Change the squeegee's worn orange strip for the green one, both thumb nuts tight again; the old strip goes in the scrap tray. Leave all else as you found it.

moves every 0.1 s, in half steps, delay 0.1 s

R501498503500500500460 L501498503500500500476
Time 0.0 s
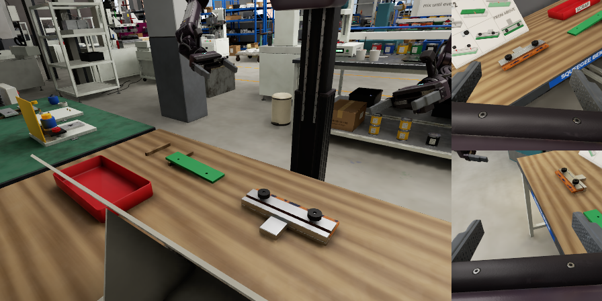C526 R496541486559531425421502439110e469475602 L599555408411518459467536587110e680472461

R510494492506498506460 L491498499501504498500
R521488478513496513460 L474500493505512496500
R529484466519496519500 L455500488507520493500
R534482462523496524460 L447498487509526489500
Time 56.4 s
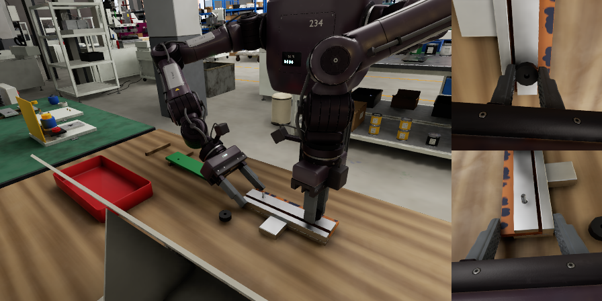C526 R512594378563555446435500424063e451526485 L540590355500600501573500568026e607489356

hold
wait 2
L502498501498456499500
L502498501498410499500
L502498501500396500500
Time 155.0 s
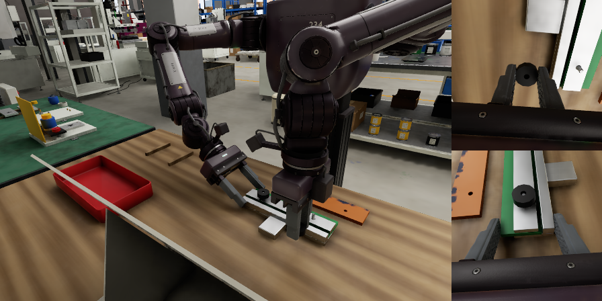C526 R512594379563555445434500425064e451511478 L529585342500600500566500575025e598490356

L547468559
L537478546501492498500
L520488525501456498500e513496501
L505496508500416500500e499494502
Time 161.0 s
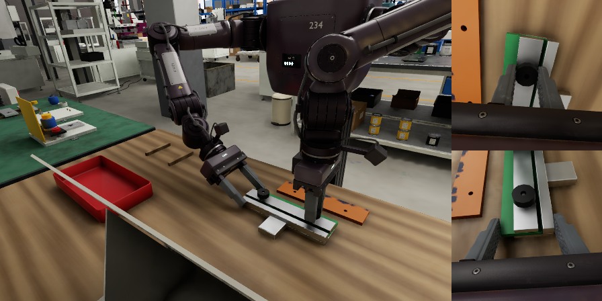C526 R512594379563555445434500425064e451512478 L539590355500600500431500428025e607489356

L501500503502606501500
L501500503502608501500e498502499
L501500503500608500500e494504498
L502500501500606500500
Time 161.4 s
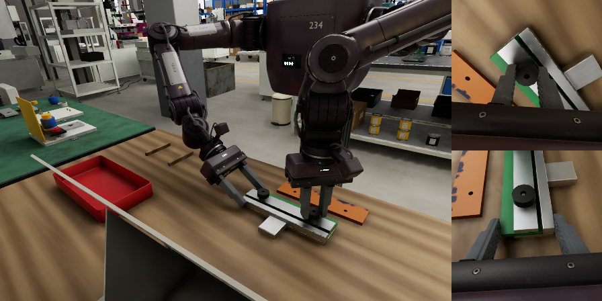C526 R512594379563555445434500425064e451512478 L539590355500600500400500501025e607489356

L500500500500606500500e497506498
L500500500500608500500
L500500500500606500500
L502500501499606502500e496504500
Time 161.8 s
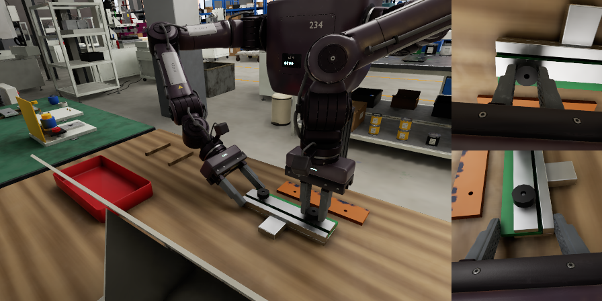C526 R512594379563555445434500425064e451512478 L539590355500600500433500574025e607489356

L501500503500608500500
L501500503500608500500e493502500
L501500503500606500500
L501500503500606500500e496502500
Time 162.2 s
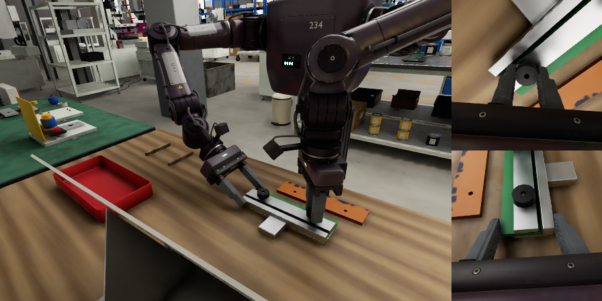C526 R512594379563555445434500425064e451512478 L539590355500600500508500600025e607489356

L501500503502608501500e499508497
L501500503502608501500
L501500503500606500500
L501500503500606500500
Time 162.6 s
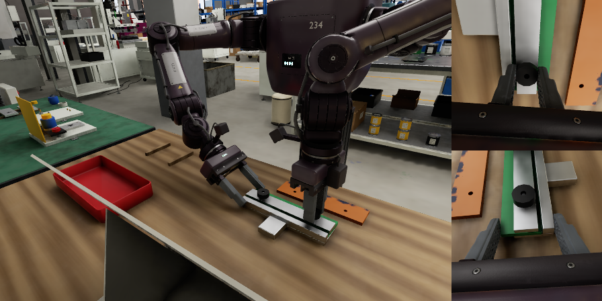C526 R512594379563555445434500425064e451512478 L539590355500600500579500562025e607488356

L501500503500608500500
L501500503500600500510
L501500503500560500500
L501500503500520500500
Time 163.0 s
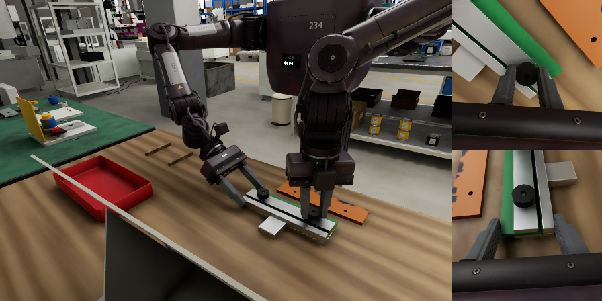C526 R512594379563555445434500425064e451512478 L539590355500600500600500492025e606485357

hold
L501500503500500500500
L502498501
L502498501500492500500
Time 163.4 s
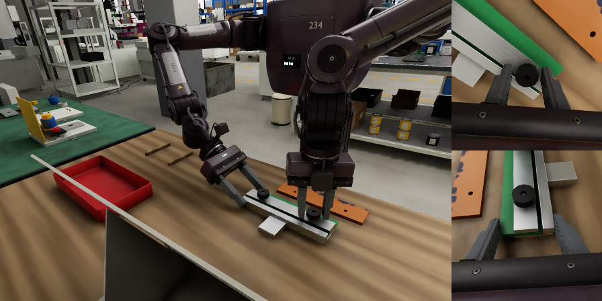C526 R512594379563555445434500425064e451512478 L539590355500600500599500488035e605485357

L502498501500454500500
L501498503500414500500
L502498501500396500500e502518494
L502498501500394500500
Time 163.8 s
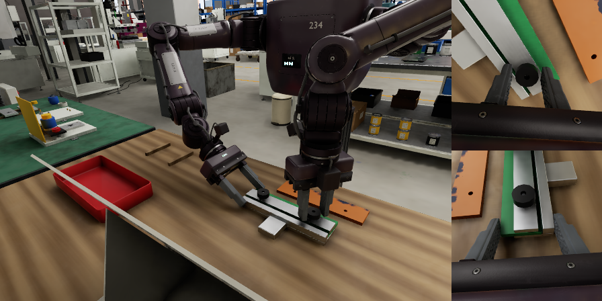C526 R512594379563555445434500425064e451512478 L539590355500600500595500532035e606487357

L501498503500394500500
L502500504500392500500
L501500503500392500500e500514496
L502498501500394500500
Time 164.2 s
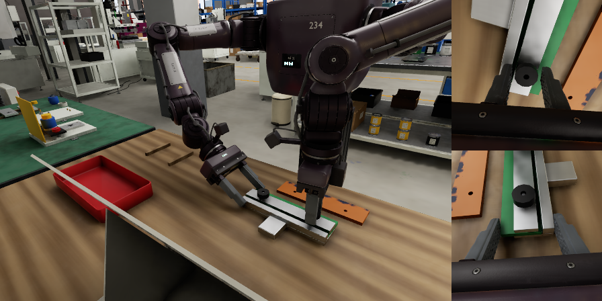C526 R512594379563555445434500425064e451512478 L539590355500600500541500591035e608491355

L501498503498394499500
L502500501498394499500
R501498503 L502498501500392500500
L501498503500392500500e499512497
